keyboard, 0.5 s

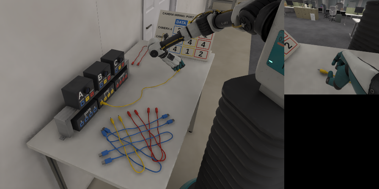R 224 672 1143, 30 86 42, 82 -1 -57, 11, tips 18 29 106, 18 65 108, 7 43 74, -10 40 66, -21 39 59. Base. Camera 722, 0 62 79, 100 -1 0

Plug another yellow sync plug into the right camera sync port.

> d20 f41 w26 q1 index 0 -1 0
